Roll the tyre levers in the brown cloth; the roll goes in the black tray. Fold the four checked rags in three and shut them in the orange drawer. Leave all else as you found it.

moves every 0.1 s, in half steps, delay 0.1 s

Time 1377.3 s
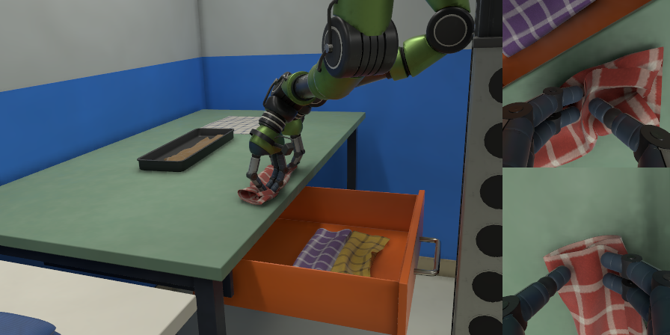C516 R516590583486599509585517450030t500476646i512523646m488523647e613504540 L503590532496600506417500445016t500516645i512483646m488483646e543506461

L495498493500496500500t500516500i500488500m500489500
Ri500504502 L495498493500494500500t500505500
L495498493
R504500498 L495500493500494500500t500498500
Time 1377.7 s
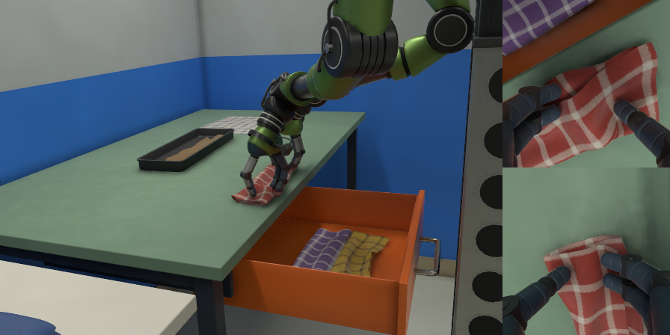C516 R516590583486599509585517450030t500476646i512523647m488523647e613504540 L502590531496600506418500443051t500536645i512467647m488468646e543506461

Ri500505501 L495500493
R502502499 L495500493500494500500
L495500493
L495500493500496500500
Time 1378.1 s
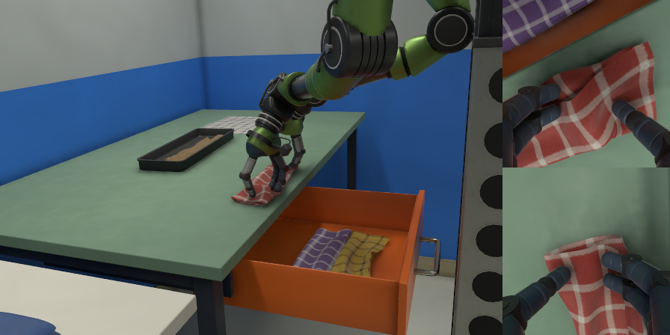C516 R517590583486599509585517450030t500476646i512523647m488524647e613504540 L501590531496600506420500440050t500534645i512467647m488468646e543506461

L495500493500496500500
R504500498 L495500493500494500500
Rm500500501 L495500493
Ri500503501 L495500493500494500500
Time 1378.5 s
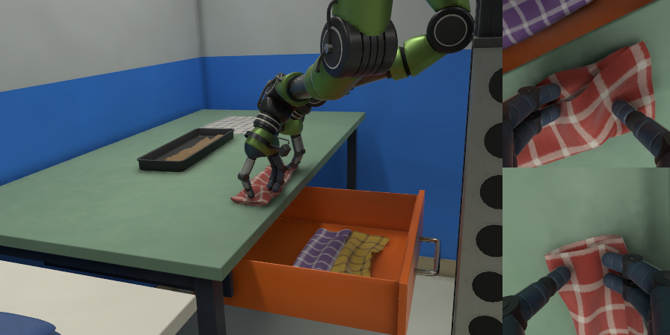C516 R517589583486599509585517450031t500476646i512524647m488524647e613504540 L500590530496600505421500438050t500534645i512467647m488467646e543506461

R501502497m500499500 L494500492
L495500493500496500500
Li500501500
hold
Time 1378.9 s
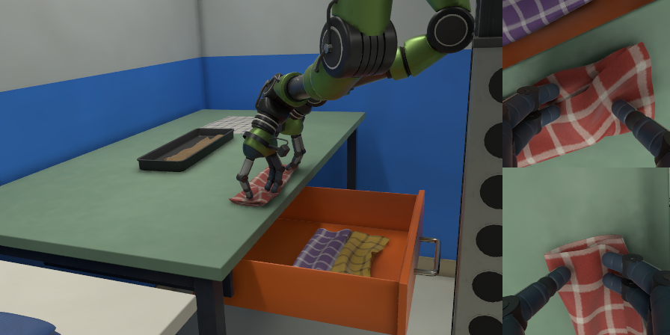C516 R517590583486599509585517450030t500476646i512524647m488523647e613503540 L499590529496600505423500436050t500534645i512466647m488467646e543506460

Li500502500
hold
Ri500502501
Rt500496500i500506501m500504500 Lt500503500i500499500m500498500
R502494499t500489500i500515500m500513500 L501492497
R502486499i500517500m500514500 L501482497m500498500
R501476497i500516499m500513499 L501470497498506501500t500502500
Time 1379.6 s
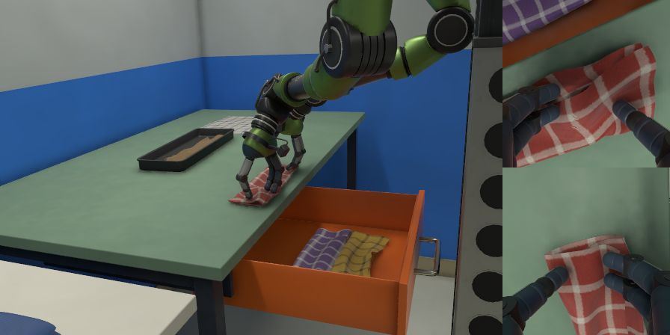C516 R517589583486599509585517450038t500472646i512527647m488527647e613503540 L499590529496600505423500436052t500535645i512466647m488466646e543506460

R502468495i500510499m500505499 L500464496499514503500t500501500i500499500
R504472494499498498500i500499500m500499500 L503468492499524503500t500499500
R506480493i500494501 L504478489497532503500t500499500
R506488493498498496500m500497501 L503486488497538503500
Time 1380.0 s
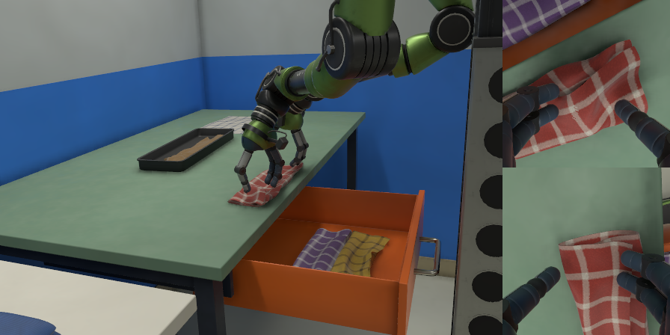C516 R517585583486599509585516450057t500465646i512541646m488537646e615503539 L499585528496600505419499441054t500537645i512466647m488465646e544506458

R505492491497498497500i500496500m500498500 L502490488497540503500
R505494491497498497500 L502490488497540503500
R505494491498496496500 L502492488497540503500
R506496493498498496500i500499500 L502492488497542503500
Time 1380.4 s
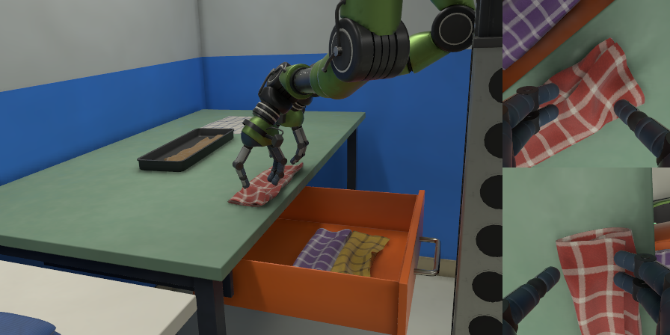C516 R518584582488599507586514451052t500465646i512535647m488534647e615503539 L499583527495600504409497460054t500536645i512465647m488465646e545506452

R506496493498498496500 L502494488497542503500
R506500493498498496500 L503498488496542502500
R505502491498498496500 L503502488496540502500
R505504491498498496500 L502506488496540502500
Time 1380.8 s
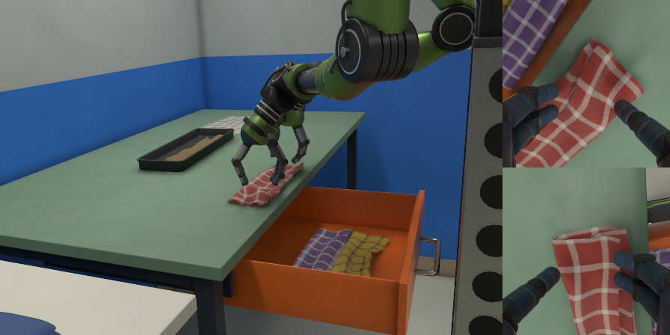C516 R518583581490599506587512452052t500465646i512534647m488534647e616503539 L499582525494600503402495482054t500536645i512465647m488465646e547507447

R505504491497498497500 L502506488497540503500
R506504493497498497500 L502508488497542503500
R506504493498498496500 L502508488497542503500
R506504493498498496500 L502506490498538501500
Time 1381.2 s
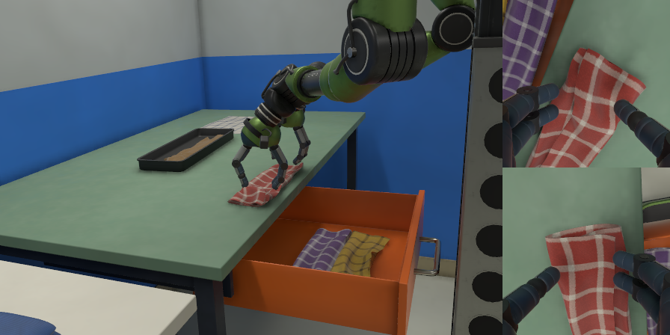C516 R519584580492600504588509453052t500465646i512534647m488534647e616503539 L500583523494600502400494505054t500536645i512465647m488465646e549506442

R506504493 L502506490498534501500
R505502496499498498500 L503504492498526501500
R503502497 L501504493499518503500
hold
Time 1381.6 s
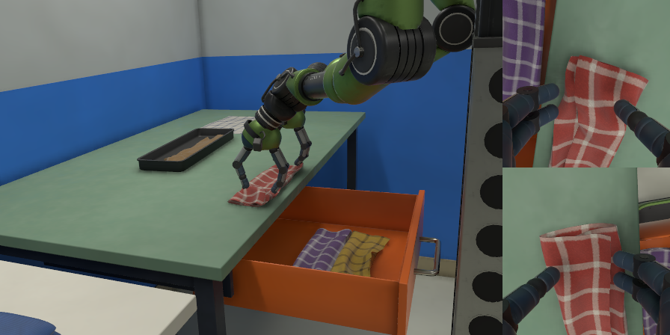C516 R520585579493600504588508454052t500465646i512534647m488534647e616503539 L500584522494600502404493525054t500536645i512465647m488465646e550506439

hold
R502498499 L502498499
hold
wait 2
R507506497t500498500i500502500m500502500 L500506500t500501500i500499500m500499500
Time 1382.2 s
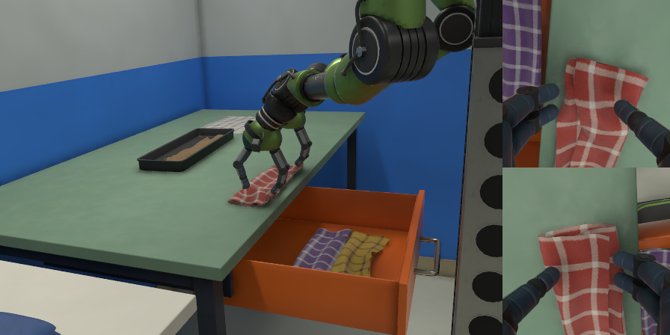C516 R520585578493600504589507454052t500465646i512534647m488534647e616503539 L500584521493600502405492529054t500536645i512465647m488465646e551506438

R513512494 L500514500
R517518493t500498500 L498518501
R517518493 L498520501i500499500m500499500
R513514494
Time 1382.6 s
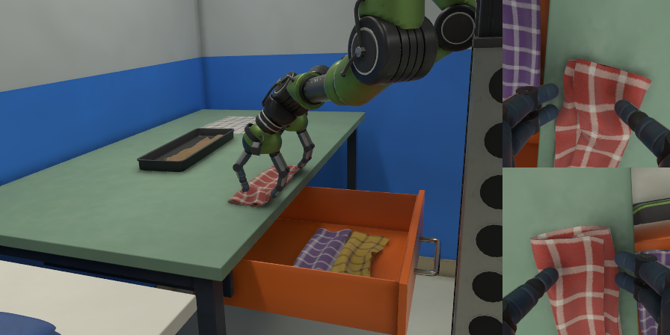C516 R522587578494600504589507454055t500463646i512536647m488536646e616503539 L500587522493600502405493529055t500537645i512465647m488465646e551506439

L499508498
hold
hold
hold
R499504498 L502504499
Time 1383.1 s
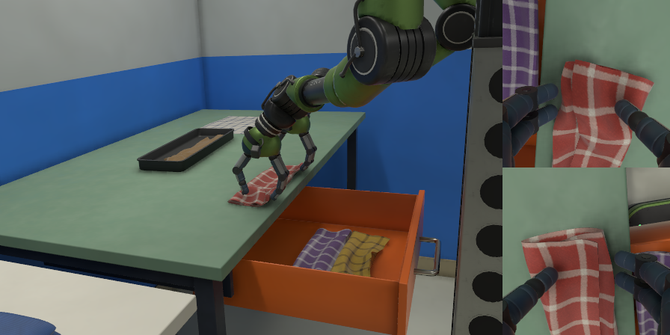C516 R523589577493600504589507454055t500463646i512536647m488536646e617502539 L499588522493600502405492529055t500537645i512464647m488464646e550506439

R499508498 L502508499
R499512498 L502512499
R500514500 L502514499
hold
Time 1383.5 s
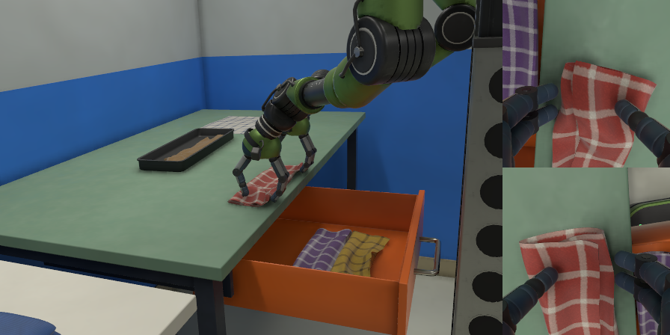C516 R523590577493600503589507454055t500463646i512536647m488536646e617503539 L499590522493600502405492529055t500537645i512464647m488464646e550506440

hold
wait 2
R502504499 L500502500
hold
L500504500i500499500
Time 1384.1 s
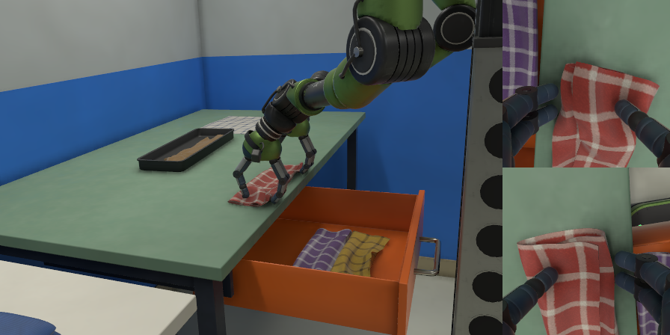C516 R523591577494600503589507454055t500463646i512536646m488536646e616503539 L499590522493600502405493529055t500537645i512465646m488464646e550506440

L500504500500500500500
hold
Rm500501501 Lm500499501
Li500499501
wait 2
Li500498501
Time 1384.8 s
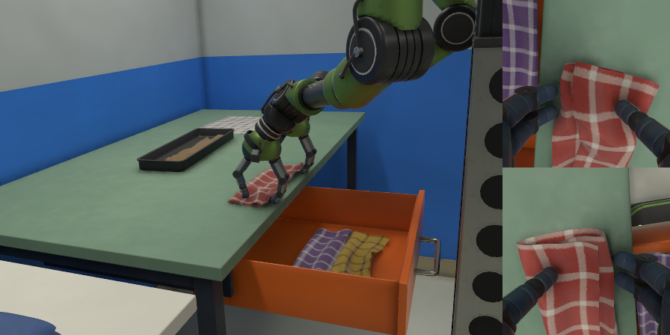C516 R523591577494600503589507454055t500463646i512536646m488536646e616503539 L499590522493600502405493530055t500537645i512464647m488464647e550506440

Rt500504500i500497501m500497501 Lt500497500i500503500m500503500
Rt500505500i500495500m500495500 Lt500495500i500505500m500505500
R500506500t500505500 L500502500
Rt500505500i500495500m500495500 Lt500495500i500505500m500505500
R498504501t500505500i500495500m500495500 Lt500495500i500505500m500505500
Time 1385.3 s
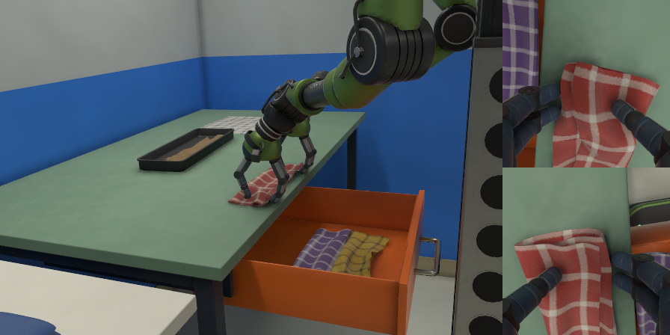C516 R523591577494600503589507454048t500468646i512532646m488533646e616503539 L500590522493600502405493529048t500533645i512468647m488468647e550506440

Rt500506500i500495500 Lt500495500i500505500m500505500
Rt500506500i500495500m500495500 Lt500495500i500505500m500505500
Rt500506500i500495500m500495500 L499504498t500495500i500505500m500505500
Rt500506500i500495500 Lt500495500i500505500m500505500
